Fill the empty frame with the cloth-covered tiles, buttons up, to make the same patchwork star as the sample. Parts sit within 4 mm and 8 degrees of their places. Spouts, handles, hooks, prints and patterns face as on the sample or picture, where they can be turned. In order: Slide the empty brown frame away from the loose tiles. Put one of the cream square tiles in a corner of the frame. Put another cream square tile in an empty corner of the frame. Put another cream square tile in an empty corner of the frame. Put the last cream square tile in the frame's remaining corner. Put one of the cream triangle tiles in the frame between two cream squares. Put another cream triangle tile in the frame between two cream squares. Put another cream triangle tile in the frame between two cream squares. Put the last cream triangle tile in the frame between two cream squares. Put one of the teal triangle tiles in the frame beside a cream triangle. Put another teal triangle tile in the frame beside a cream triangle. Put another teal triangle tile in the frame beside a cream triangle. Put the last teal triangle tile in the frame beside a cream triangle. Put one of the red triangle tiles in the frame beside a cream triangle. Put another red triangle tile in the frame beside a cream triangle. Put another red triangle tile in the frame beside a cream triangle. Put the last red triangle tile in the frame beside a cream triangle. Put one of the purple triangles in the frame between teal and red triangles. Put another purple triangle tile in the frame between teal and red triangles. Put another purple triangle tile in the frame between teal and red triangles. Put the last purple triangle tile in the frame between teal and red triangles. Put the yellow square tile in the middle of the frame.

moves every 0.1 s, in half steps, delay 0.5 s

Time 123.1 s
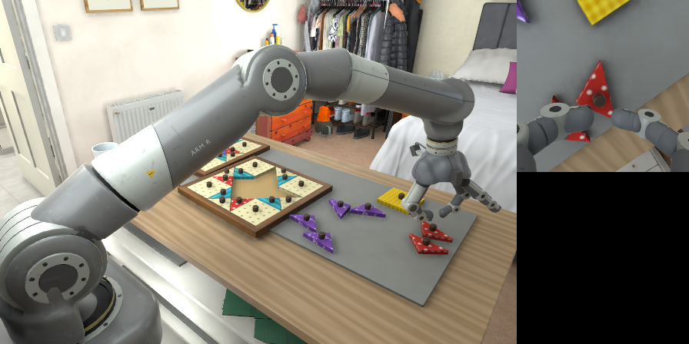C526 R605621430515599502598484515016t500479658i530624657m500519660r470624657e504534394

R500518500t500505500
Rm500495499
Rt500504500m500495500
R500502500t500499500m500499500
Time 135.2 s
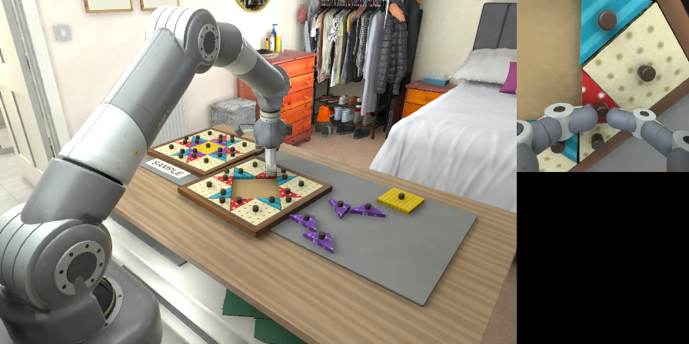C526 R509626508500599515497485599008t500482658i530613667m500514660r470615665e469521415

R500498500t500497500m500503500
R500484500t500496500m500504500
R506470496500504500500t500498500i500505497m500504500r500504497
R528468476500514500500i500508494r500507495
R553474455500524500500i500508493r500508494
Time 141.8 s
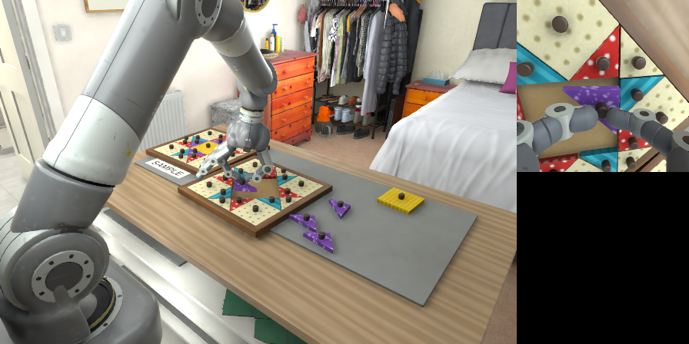C526 R488618474484599500401484503008t500483658i530614665m500514661r470615665e473503390

R503516499
R504528499500498500500
R503532499
R500526500
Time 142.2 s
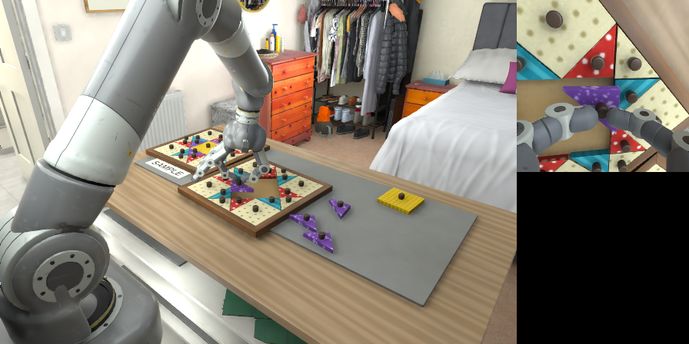C526 R487618474484599500401484502008t500483658i530614665m500514661r470615665e473503391

R496518499
R496512499
R498508499
R498508499
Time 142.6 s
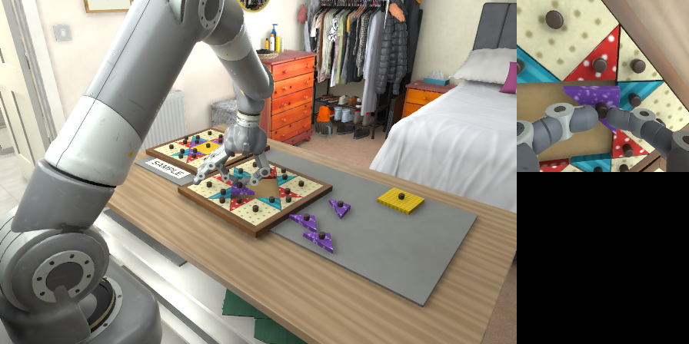C526 R487621474484599500401484502008t500483658i530614665m500514661r470615665e474504391

Re493496502
hold
hold
hold
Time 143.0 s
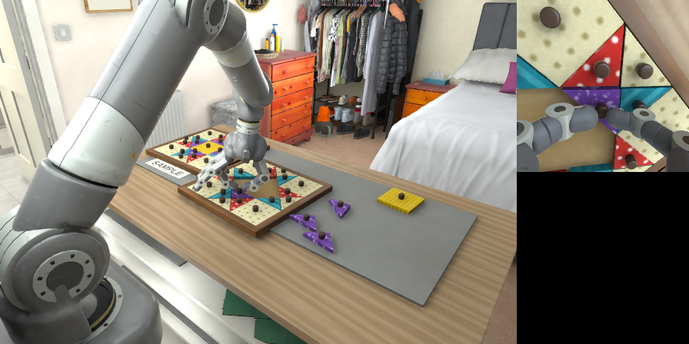C526 R487625474484599500401484501008t500483658i530614665m500514661r470615665e475505393

Rt500501499m500498499
R501502498t500499500m500499500
Rt500498500m500502500
R500498500t500497500m500503500
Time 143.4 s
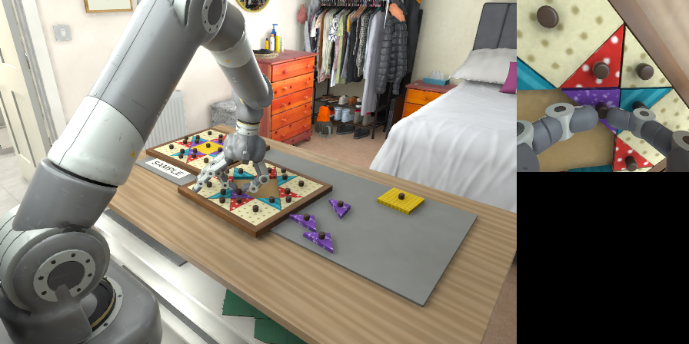C526 R487625474484599500401484501008t500483658i530614665m500514661r470615665e474505393

R503482499500502500500t500496500m500505500
R511468493500508500500t500498500i500505497r500504497
R537466473500520500500i500507495r500507494
R568476453500534500500i500508494m500501499r500508494
R588488439500544500500r500506495
R597498431500550500500i500504497r500504497
R599502432500552500500
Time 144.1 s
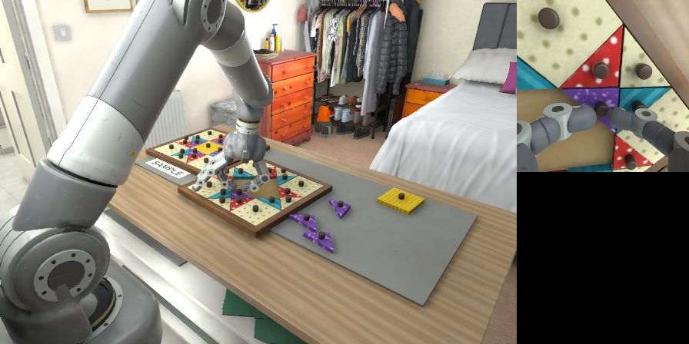C526 R487624473484599500401484502013t500480658i530614665m500516661r470615665e474504392

R599504432500554500500i500501499r500503497
R594504436500548500500r500502498
R581506442500540500500
R557514459500528500500i500503497r500502498
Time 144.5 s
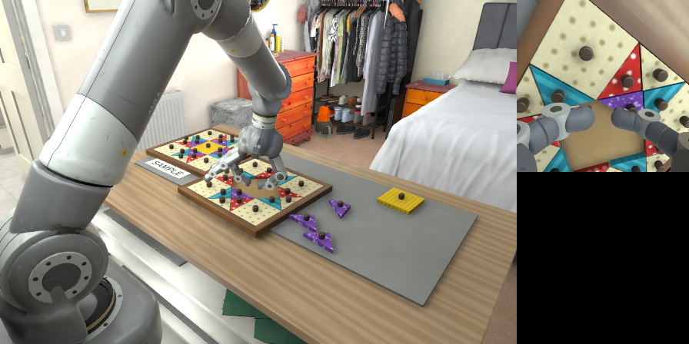C526 R500618464485599504404485525016t500479658i530622659m500519660r470623658e474500385

R534520476500516500500r500503497
R514514490
hold
hold
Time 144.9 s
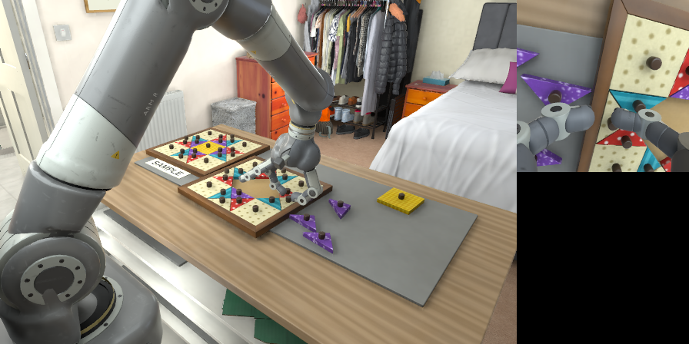C526 R524618448488599510424484563016t500479658i530622659m500519660r470623659e478499376

hold
R499516502
R499528502498502499500
R500530500
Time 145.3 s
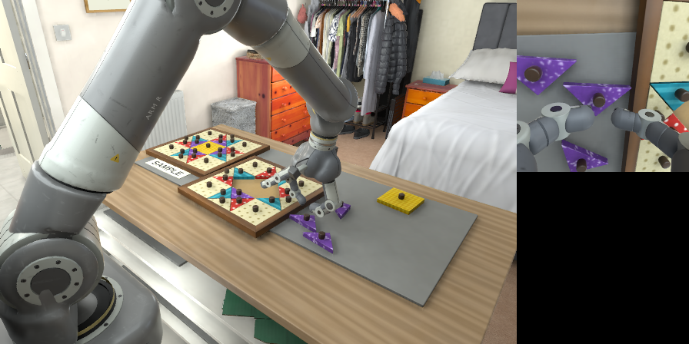C526 R531621443489599512432484571016t500479658i530622660m500519660r470623659e480500375

R500524500t500504500i500503497m500496500r500502498
R501516498t500505500m500495500
R500510500t500505500m500495500
Rt500504500i500503497m500495500
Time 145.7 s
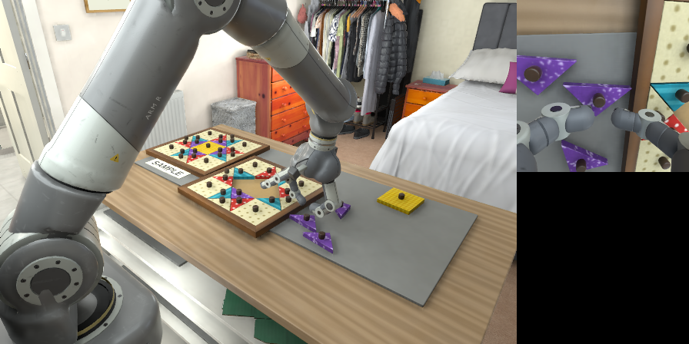C526 R530622443489599511431484571016t500479658i530622659m500519660r470623659e480501376

Rt500499500m500499500
Rt500500499i500502498m500498499r500502498
R500500500i500500499m500498498r500499500
R500486500t500502499i500499500m500497498r500499501
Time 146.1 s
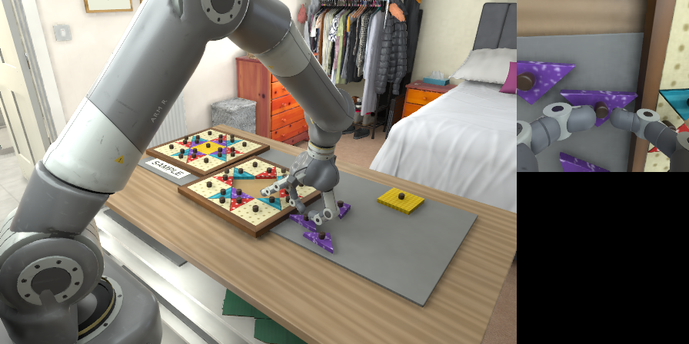C526 R531627443489599511432485572009t500482658i530621660m500515660r470622660e482502377

R499470504
R491456524503498499500i500502498r500501499
R479452552500496500500
R467470578500496500500
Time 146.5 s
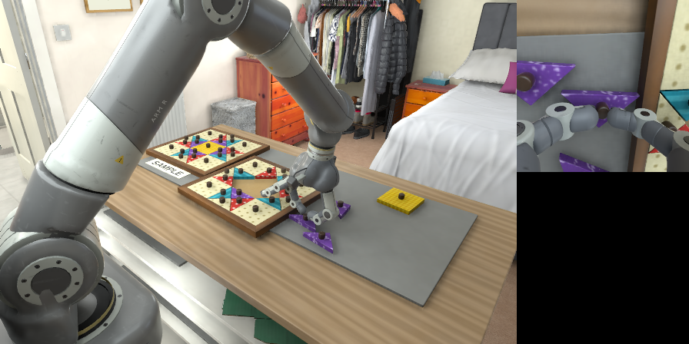C526 R530627443489599511432485572008t500483658i530621661m500514661r470621660e482502377

R461492596500496500500m500499500r500498501
R458502602500494500500t500503500i500510491m500498501r500506495
R458502604500494500500t500504500m500497501
R458502604500496500500t500505500m500496501
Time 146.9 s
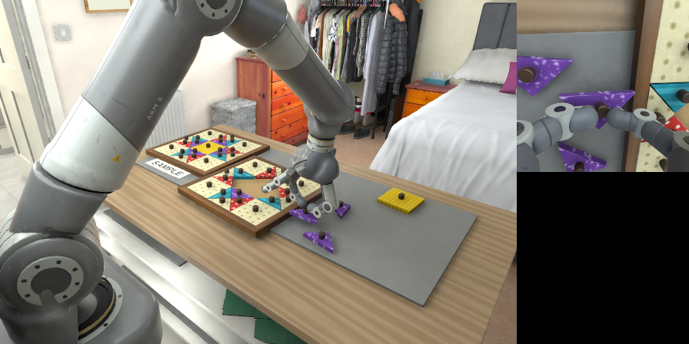C526 R529619447490599512431484571005t500484658i530614666m500512659r470619662e479500378

R459502600500496500500t500504500m500496500r500502498
R463504589502496501500t500500499m500499500
R479504552t500501499i500504497m500497498r500498502
R495502513503498499500i500502498r500498502
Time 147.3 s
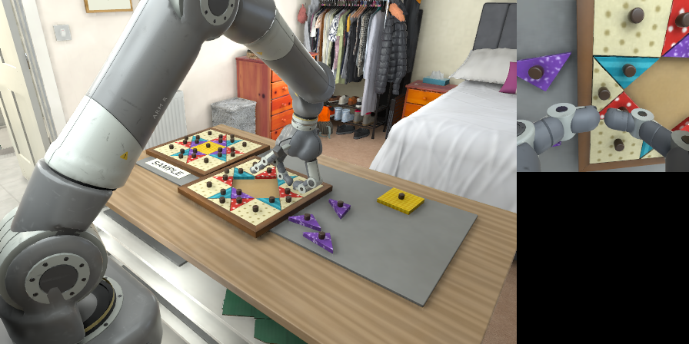C526 R521616468489599511429485568002t500485658i530616664m500511659r470621660e479506389

R501500496i500501499m500497499r500498502
Rr500498502
Ri500496503m500498499
R501502496500502500500
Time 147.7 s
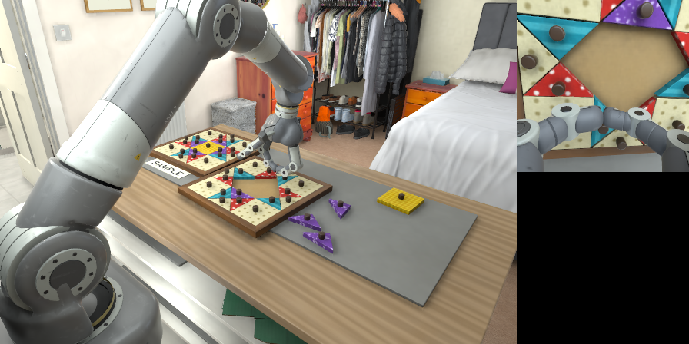C526 R513617487488599510427485567000t500488658i530619662m500509661r470623658e479512399

R507502481500506500500t500498500i500499500m500502499r500501499
R516502463500512500500t500494500i500505496m500507500r500504496
R526504441500522500500t500491501i500508494m500510500r500505496
R533504422500532500500t500493500
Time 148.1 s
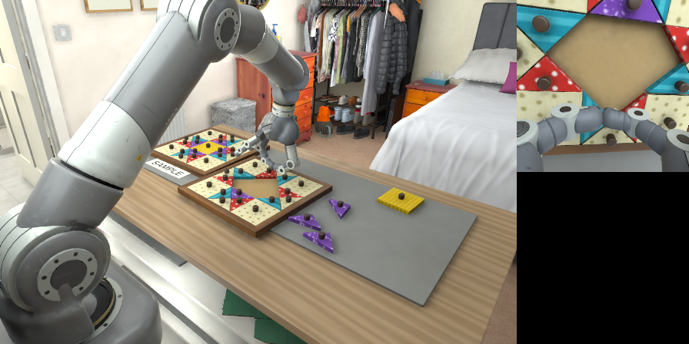C526 R512617489488599510426484566000t500488658i530620661m500508660r470621661e479512400

R537504409500540500500
R540504402500544500500r500505496
R541504400499546502500
R539504404499544502500i500502498
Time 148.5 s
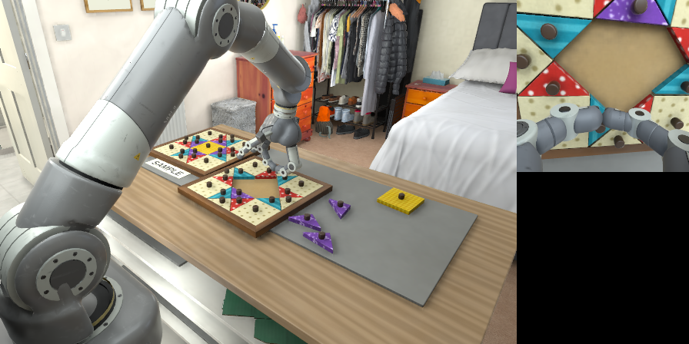C526 R514617485489599511430485569000t500486658i530618662m500510660r470619662e478510397

R536506413498538499500
R531510428498528499500
R519518454500520500500
R511520476500512500500
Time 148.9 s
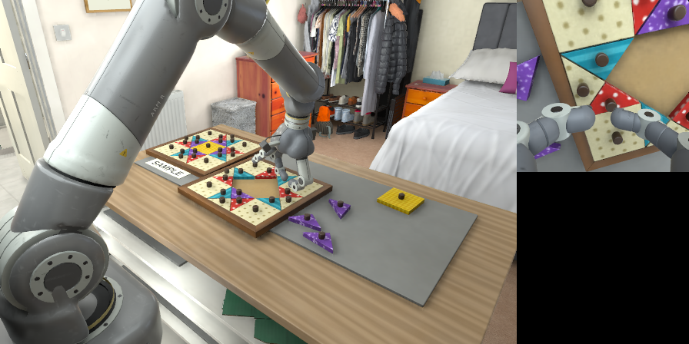C526 R522617466493599514453484587015t500480658i530623658m500518660r470622659e476502386

R503512491
R499506497
hold
hold
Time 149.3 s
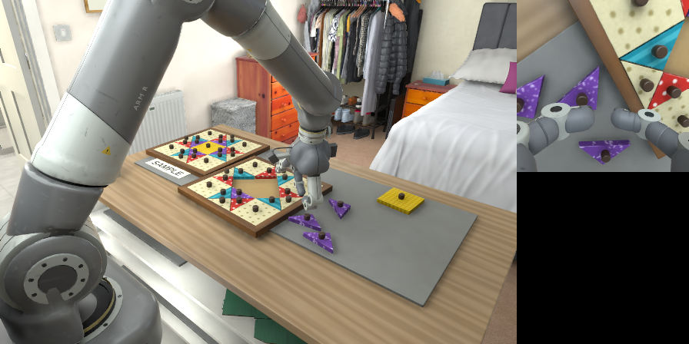C526 R530618447497599516480484597016t500479658i530623659m500518660r470625657e473497377

R502514501
R502526501498498499500
R502530501
R500524500500500500500t500504500i500502498m500496500
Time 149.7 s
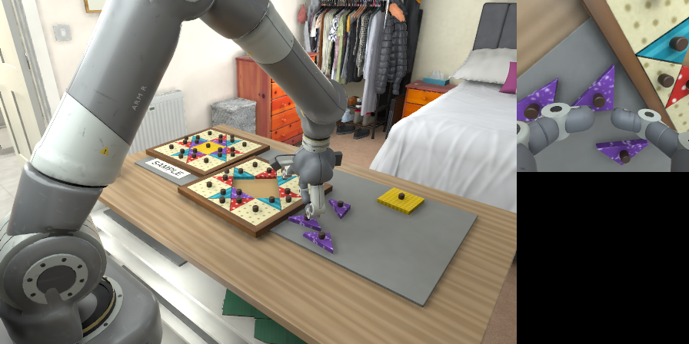C526 R531621443498599516485484598016t500479658i530623659m500518660r470625657e473497377

R498516499t500505500m500495500
R500510500
Rt500504500m500495500
Rt500499500m500499499
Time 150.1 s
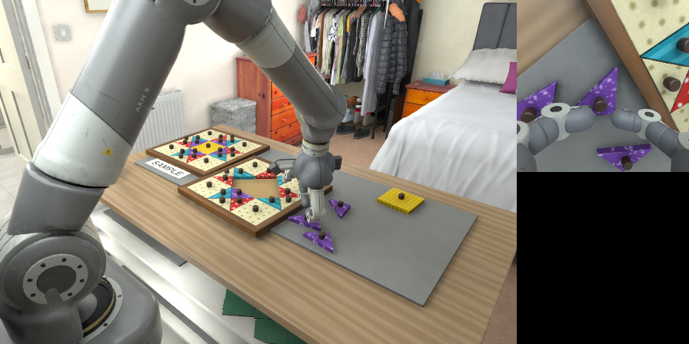C526 R531625444498599515484485598016t500479658i530623659m500518660r470625657e475499378

Rt500499499i500501499m500498498r500497503
R500500500i500499501r500495504
R500484500500498500500t500501499i500498501m500497499r500495504
R497466503500494500500i500499501r500496503
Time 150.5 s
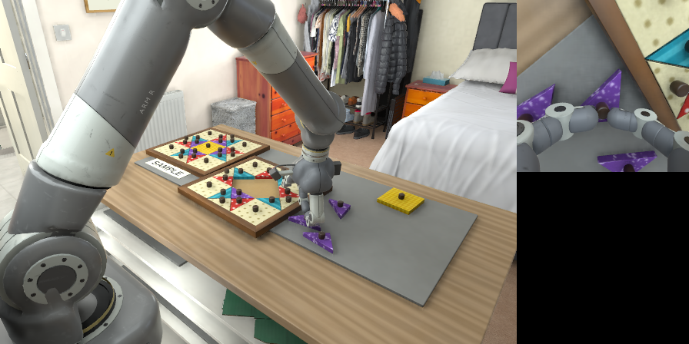C526 R531627444498599515485485598008t500483658i530622659m500515661r470625657e476499379

R478456524500478500500t500502500i500499501m500498500r500495504
R459456549500460500500i500496503
R445472569500448500500i500499501r500496503
R436492577499442502500
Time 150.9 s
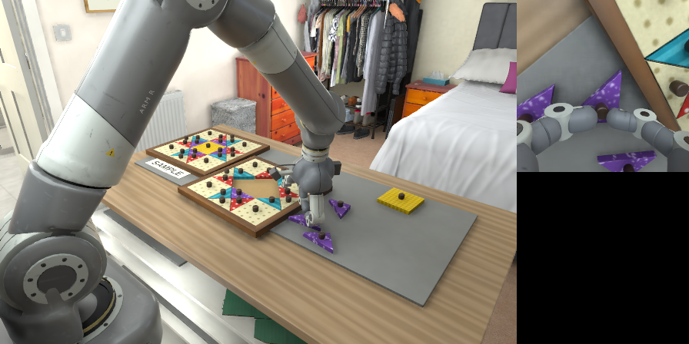C526 R531626444498599515484485598008t500482657i530620661m500514659r470620661e476499378

R433502578499440502500i500499500
R436502577500440500500i500499500
R436502577500442500500
R436502575500442500500i500498502
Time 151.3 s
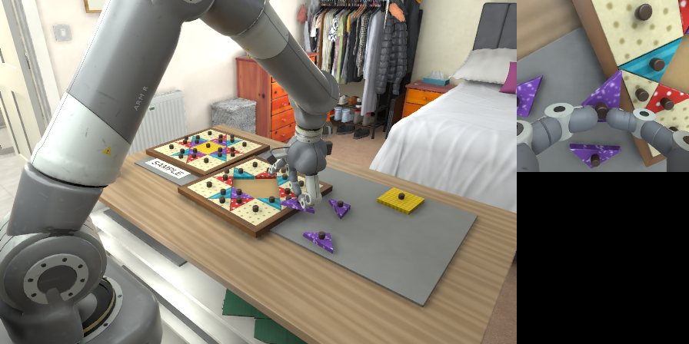C526 R523616453494599514458485589008t500482658i530617663m500514660r470616664e473498379

R436504577500440500500
R433504578501442503500
R436504577501448503500i500499500
R440504570502454501500i500502498
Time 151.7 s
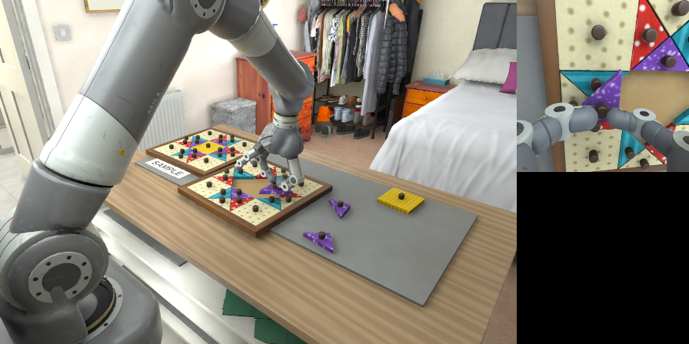C526 R510616468489599510426485565008t500483658i530617663m500514660r470615665e475501385

R455508552501466498500t500502499i500501499
R471510532501480498500i500499500
R489508513502492501500
hold
